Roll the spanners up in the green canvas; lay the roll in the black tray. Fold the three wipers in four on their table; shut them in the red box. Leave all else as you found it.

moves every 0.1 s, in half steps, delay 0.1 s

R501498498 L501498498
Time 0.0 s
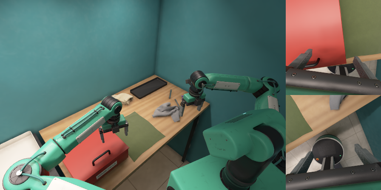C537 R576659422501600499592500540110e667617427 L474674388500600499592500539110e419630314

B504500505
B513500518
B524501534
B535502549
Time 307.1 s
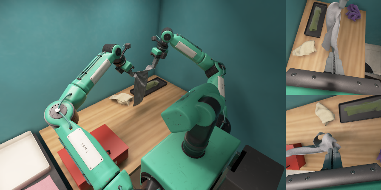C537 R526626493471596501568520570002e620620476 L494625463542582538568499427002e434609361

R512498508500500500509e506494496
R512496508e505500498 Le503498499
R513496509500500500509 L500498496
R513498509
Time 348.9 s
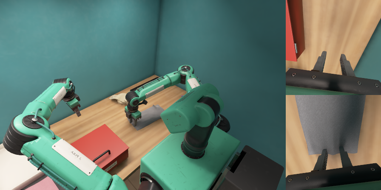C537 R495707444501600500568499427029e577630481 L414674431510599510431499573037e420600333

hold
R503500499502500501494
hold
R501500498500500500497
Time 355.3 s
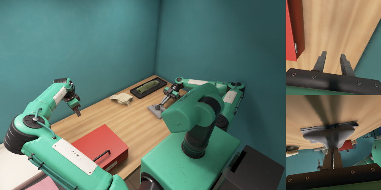C537 R543690479433539437568497426004e654647462 L414673431510599510431499573037e420600334

R483474485488500512500e491498509
R488482488491500509500e493502505
R488482488494500508500e491506505
R488484488495500506500e494514504 Le500504504
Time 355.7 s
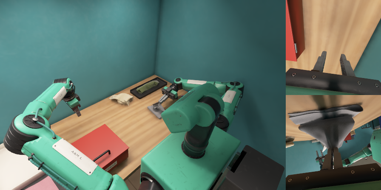C537 R540686476430529434568497427004e653647463 L414674431510599510431499573037e420600334

R486484487495500506500e493524501
R488484488492500507500e496530500
R486484487491500509500e494538499
R485482486491500509500e494542499
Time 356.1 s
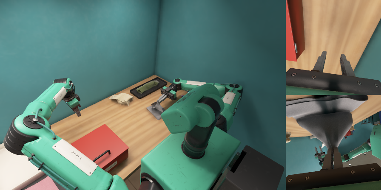C537 R537682474429522433568497427004e653652462 L414673431510599510431499573037e420600333

R483482485491500509500e491546500
R485482486490500511500e492548498
R483480485490500511500e492542498
R484480483491500509500e489540499
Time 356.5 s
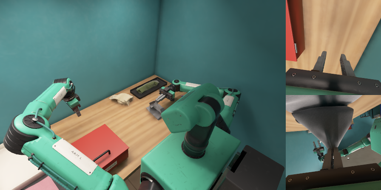C537 R533679472428513432568496427004e652661462 L414674431510599510431499573037e420600334

R488484488495500506500e492534498
hold
hold
hold
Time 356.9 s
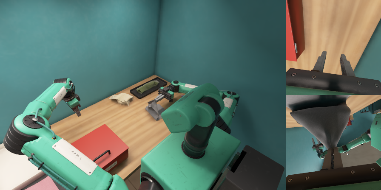C537 R532677470428509432569497427004e652665461 L414673431510599510431499573037e420600334

hold
hold
hold
hold
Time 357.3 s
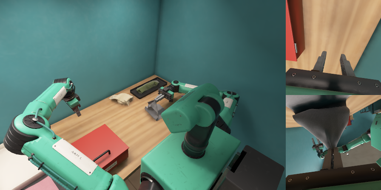C537 R532677470428509431569497427004e652665461 L414673431510599510431499573037e420600334

hold
hold
hold
R495496493506500496500
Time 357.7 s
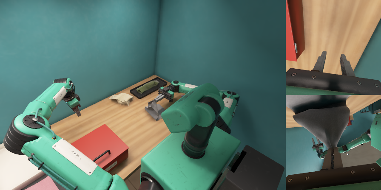C537 R532677470428509431569497427004e652665461 L414673431510599510431499573037e420600334

R488494488512500490500
R479494483520500483500
R475494479527498477500
R473496478529498477500
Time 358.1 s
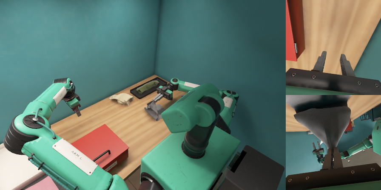C537 R528677468430526433569498427004e649664463 L414673431510599510431499573037e420600334

R473498478529498477500
R471498477529498477500
R471500477531498477500
R471504477529500477500
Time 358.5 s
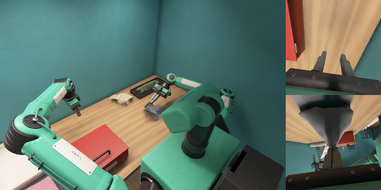C537 R522677463438552441570502429004e643664468 L414674431510599510431499573037e420600334

R471506477528500474500
R468508475528498474500
R467508473528498474500
R469510473526498475500
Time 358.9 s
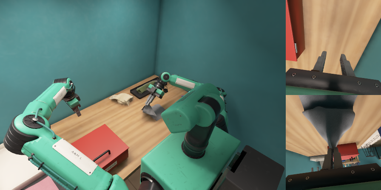C537 R516679459449571452571503430004e634664472 L414673431510599510431499573037e420600334

R469512473527498473500
R467514473528498474500
R465514472528498474500
R468516471527498473500
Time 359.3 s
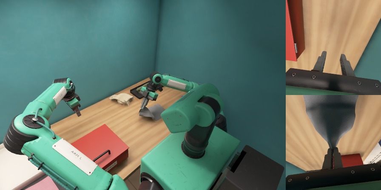C537 R508683454468590469573503431004e612664479 L414674431510599510431499573037e420600334

R468518471527498473500
R467526473526498475500
R467534473526498475500
R471536472525498477500
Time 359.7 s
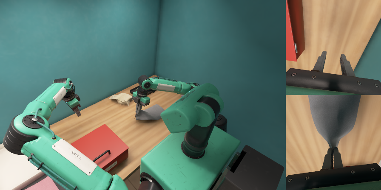C537 R500689448487598487574501433004e592662481 L414674431510599510431499573037e420600333

R476534477521498479500
R482526482516500486500e446492496
R487520485512500490510e463486498
R494514490507498495508e480492499
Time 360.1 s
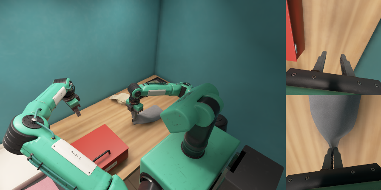C537 R496695445499600500574500433004e579660481 L414673431510599510431499573037e420600333

R496514494e489500499
R499508497e500506500
hold
hold
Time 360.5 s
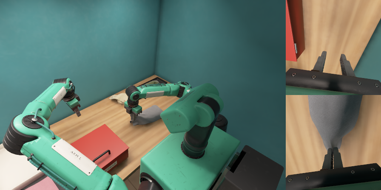C537 R495697444500600500575500434012e578660480 L414673431510599510431499573037e420600333

hold
hold
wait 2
R501498498500500500528
R503494499500500500534
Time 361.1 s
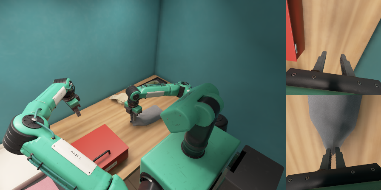C537 R495697444500600500575500434012e578660480 L414674431510599510431499573037e420600333

R509474500502494501500
R516454503503484504512e514464507
R522452509506474505500e522456509
R529460514509466504500e530458508
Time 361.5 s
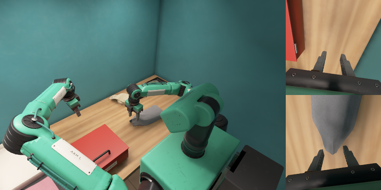C537 R498691445498600502580502440051e581654482 L414674431510599510431499573037e420600333

R532472520512464503500e538470505 Le503500508
R534480526514464503503
R533486527513464502500
R532488529513464502500
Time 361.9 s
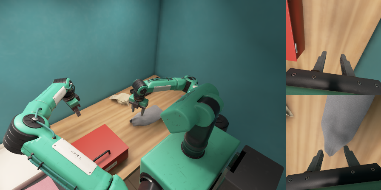C537 R503686449495599509591508461054e588650483 L414673431510599510431499573037e421599334

R532488529513464504500
R533490527513464504503
R531492528512464503500
R528494525513464502500
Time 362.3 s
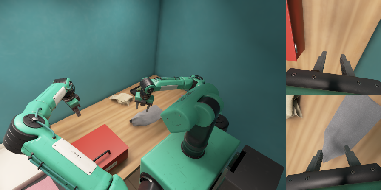C537 R511684456488598517599514491057e602649482 L414674431510599510431499573037e421600334

R524496523514464503500
R523496520514464503503
R521496517514468503500
R517498515518468504500
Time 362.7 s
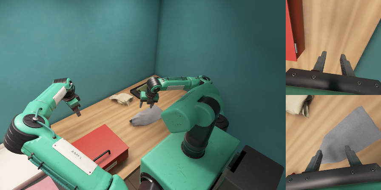C537 R516683461481596522597515520060e613649481 L414674431510599510431499573037e421600334

R514504513522470504500
R514508513525472503500
R511512510525472503500e531500491
R509516509525472503500
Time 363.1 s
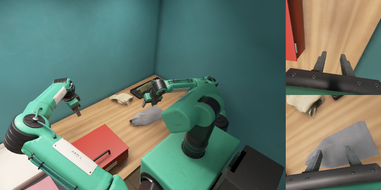C537 R519685465472590532589512543060e621649479 L414674431510599510431499573037e421600334

R508516506522474504500
R505516504520478505503
R504514502516484503500
R502508501511490501500
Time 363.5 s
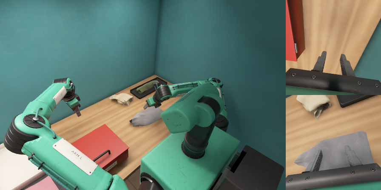C537 R521689466463583540580507560063e628651477 L414673431510599510431499573037e421600334

R501504498504494500500
hold
hold
hold
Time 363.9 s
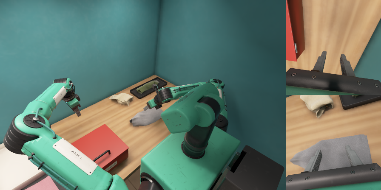C537 R521690466461582542577505563063e628651476 L414674431510599510431499573037e421600334

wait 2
R495508491503502499500
R491522482503504499500
R488540479504506497500
R488552479504508495500
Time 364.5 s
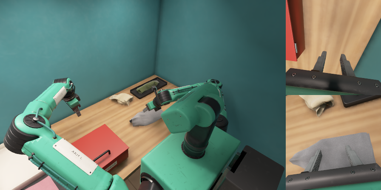C537 R519695464463582544579503561063e624654478 L414673431510599510431499573037e421600334

R493552483504506495500
R500546491502504496500
R502536496e491510500
R501524498
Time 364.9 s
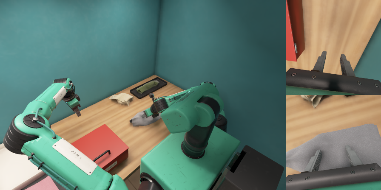C537 R518705462467582546581500558063e619659479 L414674431510599510431499573037e421600334

R501510498
hold
R501500498500500500497
R501500498500500500496
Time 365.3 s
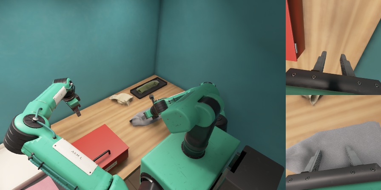C537 R518706462467582547581500558060e619659479 L414674431510599510431499573037e421600334

hold
R501500498500500500503
hold
hold
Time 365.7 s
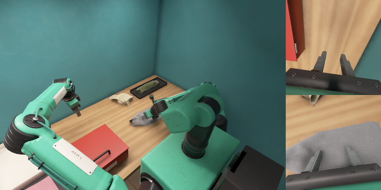C537 R518706462466582547581500558062e619659479 L414674431510599510431499573037e421600334

R501500498500500500494
hold
R501500498500500500494
hold
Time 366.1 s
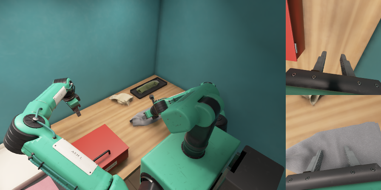C537 R518706462466582547581500558050e619659478 L414674431510599510431499573037e421600334

R501500498500500500494
hold
R501500498498500499495
hold
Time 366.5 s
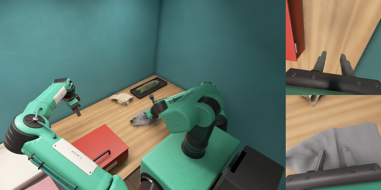C537 R518706462467582547581500558039e619659478 L414674431510599510431499573037e421600334

R501500498500500500497
hold
hold
R499500497500500500494
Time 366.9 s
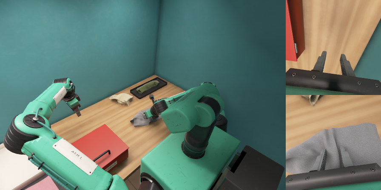C537 R518706462466582547581500558037e619659478 L414674431510599510431499573037e421600334

hold
R501500498500500500497
hold
R501500498500500500497
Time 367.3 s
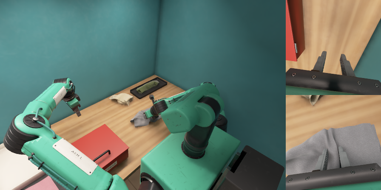C537 R518706462466582547582500558028e619659478 L414674431510599510431499573037e421600334

hold
R501500498498500499494
hold
R501500498500498500497
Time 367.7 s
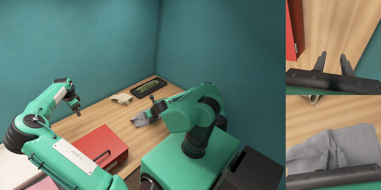C537 R518706462467582547582500558019e619659479 L414673431510599510431499573037e421600334

hold
R501500498501500498497
hold
hold
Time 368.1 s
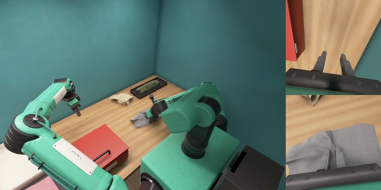C537 R518706462467582547581500558014e618659479 L414673431510599510431499573037e421600334

hold
R501500498500500500495
hold
R501500498500500500497
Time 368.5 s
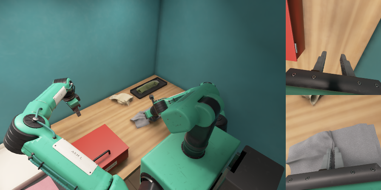C537 R518706462467582547581500558008e618659479 L414673431510599510431499573037e421600334

hold
R500500500500500500504
hold
R501500498500500500497
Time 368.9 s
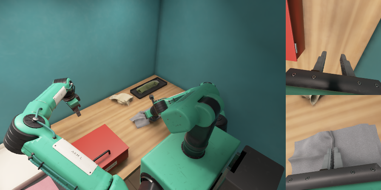C537 R518706462467582547581500558005e618659479 L414673431510599510431499573037e421600334

hold
hold
hold
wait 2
R501482498498500499504
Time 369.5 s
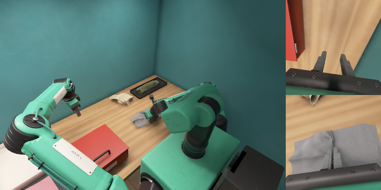C537 R518706462466582547581500558003e618659479 L414674431510599510431499573037e421600334

R501462498
R501446498
R501440498
R501446498
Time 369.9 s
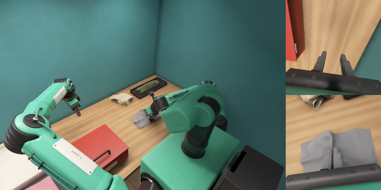C537 R518696462467582547581500558003e618655479 L414673431510599510431499573037e421600334

R501462498
R501480498
hold
hold
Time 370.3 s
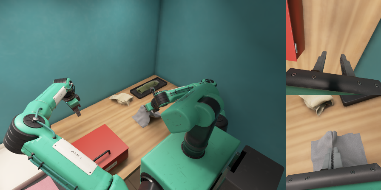C537 R518692462467582547581500558003e618653479 L414674431510599510431499573037e421600334

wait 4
R499480497
R498462499500498500500
R497446505500496500500e504472502
R497440512
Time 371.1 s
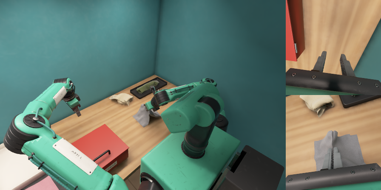C537 R518687462466582546581500559003e618650480 L414674431510599510431499573037e421599334

R497444516502496501500
R496458522502494501500
R498468539500494500500
R503476553500494500500
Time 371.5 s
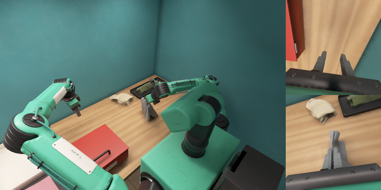C537 R517677467465582545579500562003e621646479 L414674431510599510431499573037e420599334

R509486558498494504500
R513496555495492506500
R516510553493492510500
R519522547489494513500
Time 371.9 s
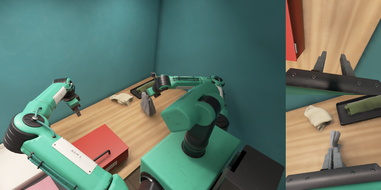C537 R519675480460582541575504566003e632647475 L414673431510599510431499573037e420599334

R523530545488496514500
R527532540488494514500
R532530536488496514500
R535526533487498514500
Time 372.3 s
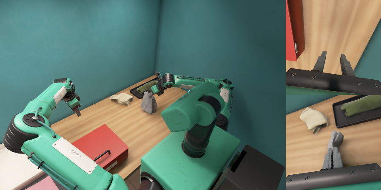C537 R524682490450581532572517568003e645648468 L414673431510599510431499573037e420599334

R538526532487500514500
R537526534488500514500
R535526533488500514500
R536528531488500512500
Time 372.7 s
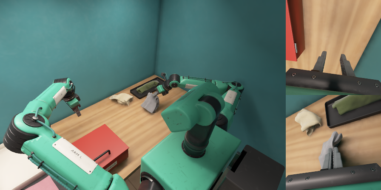C537 R532688497442578525569531565003e655647461 L414673431510599510431499573037e420599334

R536530531488500512500
R534532530489500513500
R532534529489500513500
R533534527489500513500
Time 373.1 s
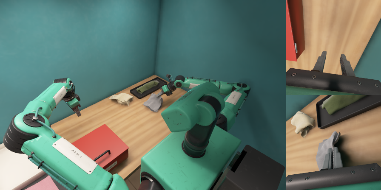C537 R540695504435574518566543562003e661645457 L414674431510599510431499573037e420599334

R529532523490500511500
R525526521492500507500
R519520516496500505500
R512516508496500503500
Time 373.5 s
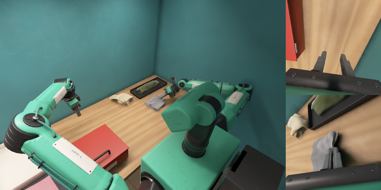C537 R546701510430570513562551559003e662645455 L414673431510599510431499573037e420599334

R505508503
hold
hold
hold
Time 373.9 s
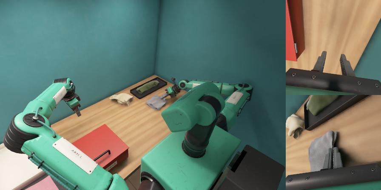C537 R547703511429570512562553558003e662645455 L414674431510599510431499573037e420599334

hold
hold
R498496495
hold
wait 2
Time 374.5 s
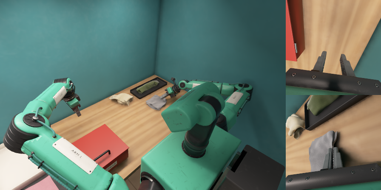C537 R547703511429570512562553558003e662645455 L414673431510599510431499573037e420599334

R502498501500500500510
R505498503500500500519
R505498503
R510494503
R524480505503500499500e511500492
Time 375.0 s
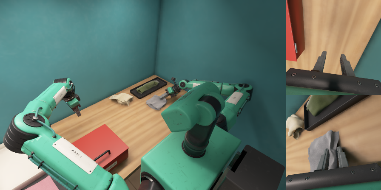C537 R548703512429570512562553558022e663645455 L414674431510599510431499573037e420599334

R540464509504500497503e518494482
R539448508503496488500e512494488
R528438502505490480500
R508436497507486472500
